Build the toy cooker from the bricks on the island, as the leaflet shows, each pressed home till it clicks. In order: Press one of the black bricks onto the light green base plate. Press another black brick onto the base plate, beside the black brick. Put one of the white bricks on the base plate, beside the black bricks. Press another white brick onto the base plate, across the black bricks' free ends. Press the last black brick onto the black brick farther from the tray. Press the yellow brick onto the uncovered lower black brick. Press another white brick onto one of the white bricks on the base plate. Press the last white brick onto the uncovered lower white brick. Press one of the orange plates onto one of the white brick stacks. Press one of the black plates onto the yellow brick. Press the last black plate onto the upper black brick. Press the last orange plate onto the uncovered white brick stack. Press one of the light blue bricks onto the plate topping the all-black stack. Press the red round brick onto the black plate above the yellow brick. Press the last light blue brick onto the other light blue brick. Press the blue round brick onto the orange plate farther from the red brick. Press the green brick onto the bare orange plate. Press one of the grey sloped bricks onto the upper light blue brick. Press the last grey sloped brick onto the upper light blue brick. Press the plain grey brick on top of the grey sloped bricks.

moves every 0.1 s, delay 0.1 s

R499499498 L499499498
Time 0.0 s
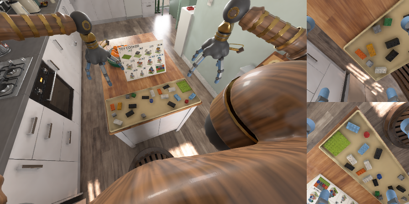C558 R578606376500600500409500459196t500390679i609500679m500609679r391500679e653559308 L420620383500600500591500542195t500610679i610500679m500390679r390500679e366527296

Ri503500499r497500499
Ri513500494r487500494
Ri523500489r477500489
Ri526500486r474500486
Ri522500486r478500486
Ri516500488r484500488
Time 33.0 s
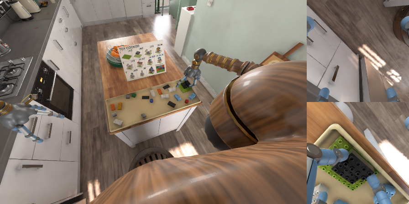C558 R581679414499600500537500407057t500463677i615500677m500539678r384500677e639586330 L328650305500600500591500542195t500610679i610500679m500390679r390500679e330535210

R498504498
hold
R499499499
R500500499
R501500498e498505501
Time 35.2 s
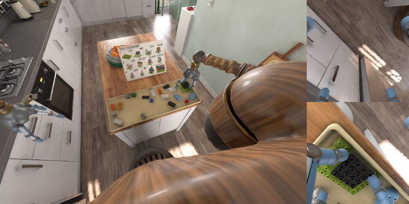C558 R580681414500600500537500407058t500463677i615500677m500540677r384500677e639589330 L328650305500600500591500541195t500610679i610500679m500390679r390500679e330535210

R500498499t500498500
R501497499m500501500
R501497499t500494500i506500497m500505500r494500497
R500497499t500489501i516500491m500510501r482500491
Ri517500491r480500489
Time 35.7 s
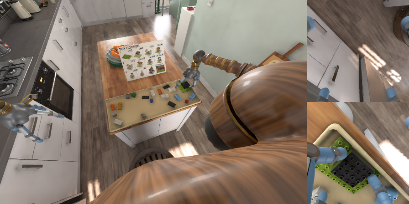C558 R580681414500600500537500407067t500457677i618500676m500544677r382500676e639588330 L328649305500600500591500542195t500610679i610500679m500390679r390500679e330535210

Ri517500490r481500488
Ri514500491r487500490
Ri513500490r490500492
R500495498r493500494
R499489498
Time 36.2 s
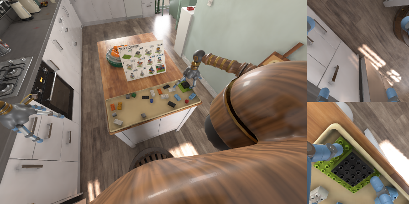C558 R580680414500600500537500407083t500449678i643500660m500551678r357500660e639588330 L328650305500600500591500542195t500610679i610500679m500390679r390500679e330535210

R494482497t500503499i502500498m500495499r499500499
R487480495500501500500t500501500i503500497m500499500r499500499
R474486492m500498500
R461495488500501500500t500508498i501500499m500488497r504500503
R455499485500501500500t500501501i504500497m500499501r499500500e485508517
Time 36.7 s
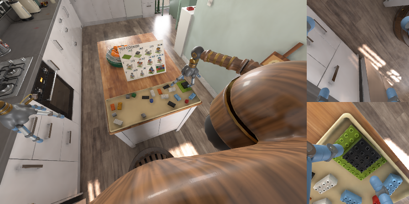C558 R571673412500600500536500407079t500450678i642500661m500549678r355500658e639584332 L328649305500600500591500542195t500610679i610500679m500390679r390500679e330535210

R454500485500501500500t500503501m500497501e483510518
R453500485500501500500t500498501m500501501
R453500484499502500500t500512496i499500501m500482494r503500503
R453500484t500502500i501500499m500499500r499500500
R453500485500501501500t500506499i498500502m500492498r502500502
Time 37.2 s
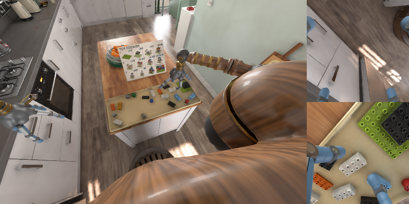C558 R546673404500600500533500406059t500459677i645500658m500537676r355500659e630588341 L328650305500600500591500542195t500610679i610500679m500390679r390500679e331535210

R453499485500501501500t500496502i501500499m500508503r499500498
R454499485500501500500e473511521
R454500484500501500500m500506502r496500497
R454500485500501501500
R455499485500501501500
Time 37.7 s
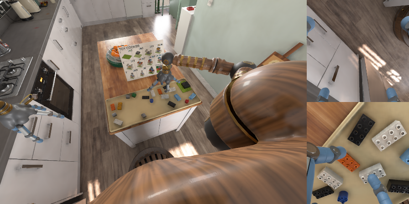C558 R520673396500600500531500405067t500457678i644500659m500543678r357500660e617592352 L328650305500600500591500542195t500610679i610500679m500390679r390500679e331535210

R458500486500501500500r498500498
R464500488500501500500
R472499491500501501500
R481499493
R488500495
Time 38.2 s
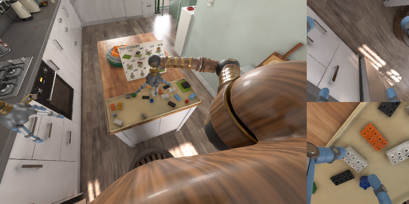C558 R500673390500600500529500404067t500457678i644500659m500543679r353500657e602594362 L328650305500600500591500542195t500610679i610500679m500390679r390500679e331535209

hold
R500499499
hold
hold
hold
R501500499
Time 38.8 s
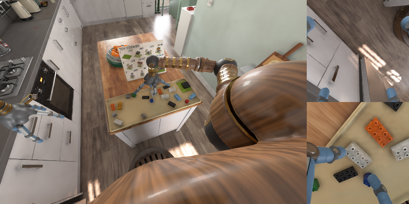C558 R498673389500600500529500404067t500457678i644500659m500543679r353500657e599595363 L328650305500600500591500542195t500610679i610500679m500390679r390500679e331535209

hold
R502501500
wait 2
R501499499
hold
R501502499
R501508500500501500500
R501512500
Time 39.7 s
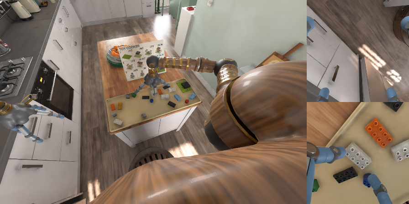C558 R498674389500600500529500404067t500457678i644500659m500543679r353500657e599595363 L328650305500600500591500542195t500610679i610500679m500390679r390500679e331535209

R501512500
R501512499
R501511499
R501509499
R501506500
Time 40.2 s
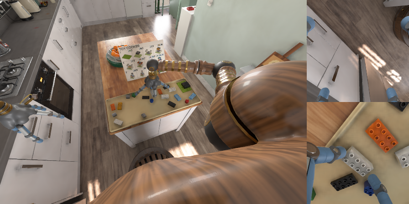C558 R498681389500600500529500404067t500457678i644500659m500543679r353500657e599598362 L328650305500600500591500542195t500610679i610500679m500390679r390500679e331535209

Re497506499
hold
hold
hold
Rt500504500m500496500
hold
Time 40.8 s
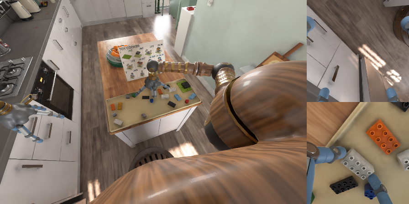C558 R498682389500600500529500404067t500457678i644500659m500543679r353500657e599600361 L328650305500600500591500542195t500610679i610500679m500390679r390500679e331535209

Rt500504500m500496500
Rt500501500m500499500
R501500499t500502499i500500499m500496498r503500503
Ri498500502r507500506
Rt500503499i496500503m500495499r507500506
Ri498500502m500496499r506500505
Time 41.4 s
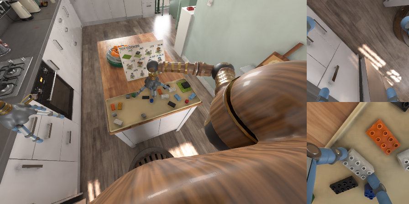C558 R498682389500600500529500404061t500460678i642500662m500540678r356500659e599600361 L328650305500600500591500542195t500610679i610500679m500390679r390500679e331535209

Ri498500501r506500505
Rr506500504
Ri501500499r504500503
R501497499t500510496m500486495r501500501
R502492500t500520492i504500497m500472488r504500502
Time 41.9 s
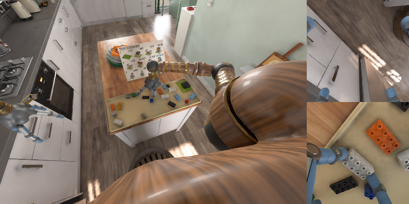C558 R498682389500600500529500404060t500460678i634500668m500540678r366500667e599600361 L328650305500600500591500542195t500610679i610500679m500390679r390500679e331535209

R506486502500497500500t500529485i501500499m500460477r505500503
R512481504500493500500i498500501m500460477r505500503
R521483509500487500500t500528485i497500502m500459477r508500505
R533488515500480500500t500528486i499500501r508500505
R542493519500475500500i501500499r508500505
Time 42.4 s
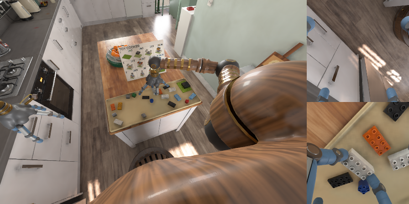C558 R503675392500600500539500408057t500462678i629500671m500539678r371500670e603594361 L328650305500600500591500542195t500610679i610500679m500390679r390500679e331535209

R546494520500472500500r506500503
R546495520500472500500
R545495521500472500500i497500502r503500501e523486487
R545495521500472500500i495500503r504500501e521487487
R545496521500471500500e519488487
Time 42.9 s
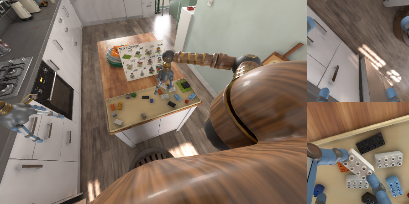C558 R526672403500600500579500439057t500462678i629500671m500539678r380500675e617584354 L328650305500600500591500542195t500610679i610500679m500390679r390500679e331535209

R546497521501471499500
R545498520501472499500i498500501r501500501
R545497520501472500500
R544497520500472500500i498500501
R541499519500474500500
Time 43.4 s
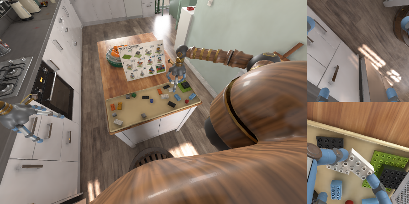C558 R551671414500600500599500489057t500462678i624500674m500539678r384500677e628577347 L328650305500600500591500542195t500610679i610500679m500390679r390500679e331535209

R536501517500477500500
R530504513501481500500i498500501
R523507510501485499500
R517507507501489499500
R511505504500493500500
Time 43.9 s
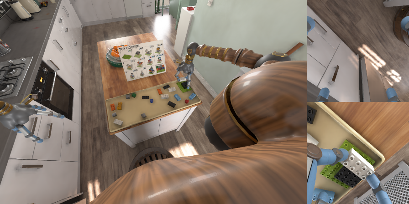C558 R569673423500600500596500529057t500462678i622500675m500539678r384500677e631575343 L328650305500600500591500542195t500610679i610500679m500390679r390500679e330535210

R507502502500496500500i498500501
hold
hold
hold
hold
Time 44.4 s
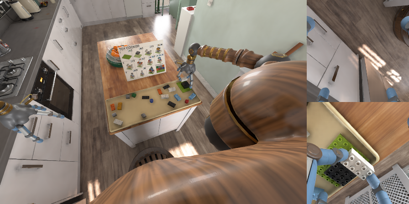C558 R572674425500600500593500536057t500462678i620500676m500538678r384500677e632575343 L328650305500600500591500542195t500610679i610500679m500390679r390500679e331535209

hold
R499499499
hold
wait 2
R499504498
R499509497e496509503
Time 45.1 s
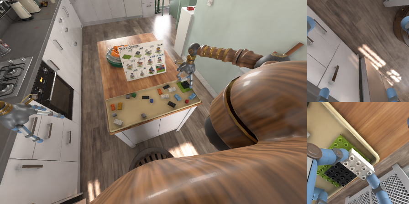C558 R572674425500600500593500536057t500462678i620500676m500538678r384500677e631575343 L328650305500600500591500542195t500610679i610500679m500390679r390500679e331535210

R499511497e497511501
R501510497
R502507497
R501504497
hold
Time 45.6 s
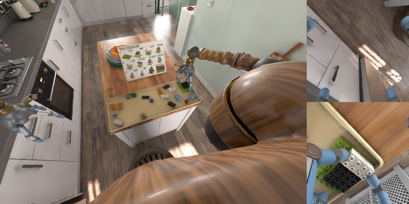C558 R572680424500600500593500536057t500462678i620500676m500538678r384500677e631579342 L328650305500600500591500542195t500610679i610500679m500390679r390500679e331535209

hold
hold
R501500499
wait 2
R500502499
R500504499
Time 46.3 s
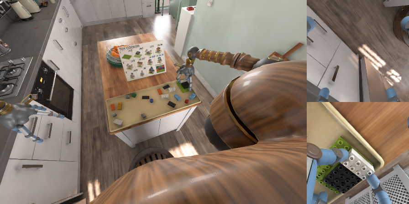C558 R572680423500600500593500536057t500462678i620500676m500539678r384500677e631579342 L328650305500600500591500542195t500610679i610500679m500390679r390500679e331535210

R500507499
R500510499
R500513499
R500516499
hold
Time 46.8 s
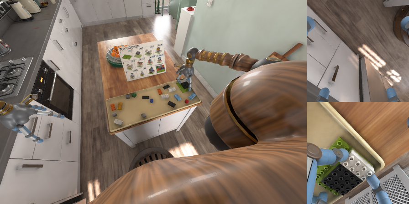C558 R572682425500600501593500536056t500462677i620500676m500538677r384500677e631580344 L328650305500600500591500542195t500610679i610500679m500390679r390500679e331536211

hold
R500508499
R500503498t500521490m500469485
R500501499t500507497m500488496
R500499499t500499500m500499500
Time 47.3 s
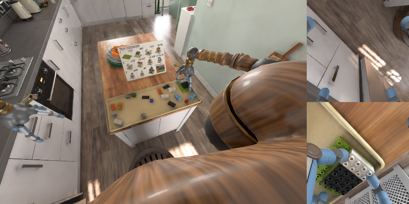C558 R572681424500600500593500536057t500462677i620500676m500539677r384500677e631580343 L328650305500600500591500542195t500610679i610500679m500390679r390500679e331536210

R500498498t500499500m500501500
R500498498t500499500m500501500
R501497499t500499500m500502500
R501496499t500495500i505500497m500505500r495500497
Rt500489500i515500491m500511500r483500491
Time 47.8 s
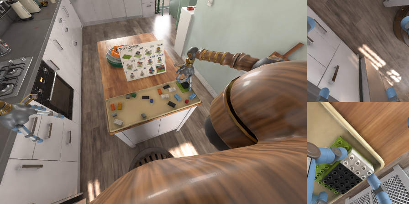C558 R572680423500600500593500536063t500459678i620500676m500541678r384500677e631579343 L328650305500600500591500542195t500610679i610500679m500390679r390500679e331535209

R500498499500499500500t500491501i516500490m500509501r483500490
R500499499i516500489r484500490
R500499499500500500500i513500490r485500489
Rt500499500i510500492m500501500r488500491
R500494499i507500494m500501500r491500493
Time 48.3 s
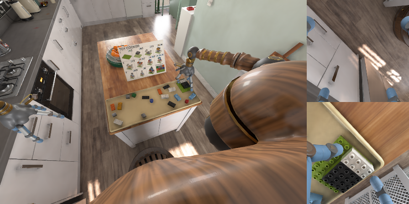C558 R572680423500600500593500537082t500449679i641500662m500550679r361500663e631579343 L328650305500600500591500542195t500610679i610500679m500390679r390500679e331535209

R499489498t500501500m500500501
R496483495500501500500t500501500r498500498
R491480490500502500500t500503500m500498500r499500499
R481484481500504500500t500503499m500495498
R471492472500506500500t500510497i495500504m500485495r505500504e499501501
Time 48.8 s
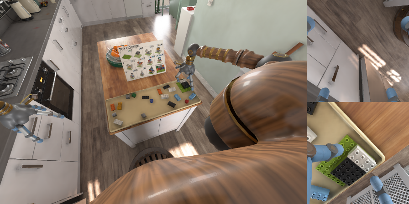C558 R569673421500600500594500535080t500451679i646500658m500550679r355500658e632575342 L328650305500600500591500542195t500610679i610500679m500390679r390500679e330535209

R466498467500507500500t500504500i501500500m500495500r500500499
R465500466500507500500t500502501i501500499r499500499
R464500466499507500500t500503500i501500499m500496500r498500499
R464500466499507501500t500515495i494500505m500479492r503500503
R464501465499507501500t500502499i501500500m500497499r500500501e490512508
